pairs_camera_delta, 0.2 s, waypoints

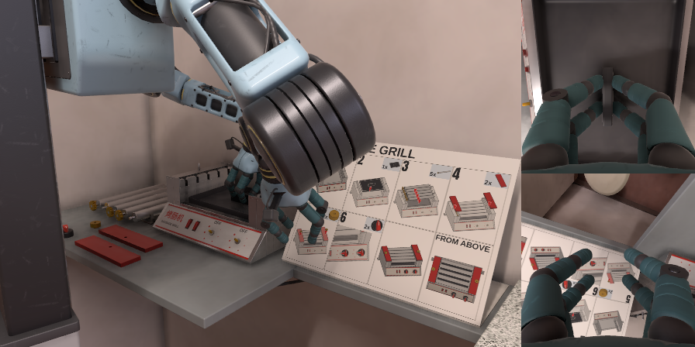R 71 102 838, 29 77 57, -91 4 40, 36, tips 19 -26 131, 19 26 131, -19 26 131, -19 -26 131. L -49 56 1219, -24 87 44, 65 -19 73, 5, tips 19 10 130, 19 -11 131, -19 -11 130, -19 11 130. Base. Camera 445, -1 -97 -24

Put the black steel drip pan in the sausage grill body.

R: position x=+0 y=+0 z=+0 rotation rx=+0.0 ry=+0.0 rz=+0.1 grip=+1 thumb thumb_x=+0 thumb_y=+0 thumb_z=+0 index index_x=+0 index_y=+0 index_z=+0 middle middle_x=+0 middle_y=+0 middle_z=+0 ring ring_x=+0 ring_y=+0 ring_z=+0 | L: position x=+0 y=+3 z=+0 rotation rx=+0.0 ry=+0.0 rz=-0.1 grip=-5 thumb thumb_x=+0 thumb_y=-22 thumb_z=-12 index index_x=+0 index_y=+34 index_z=-23 middle middle_x=+0 middle_y=+34 middle_z=-23 ring ring_x=+0 ring_y=-34 ring_z=-22 | base forward=+0 left=+0 turn_left=+0.0
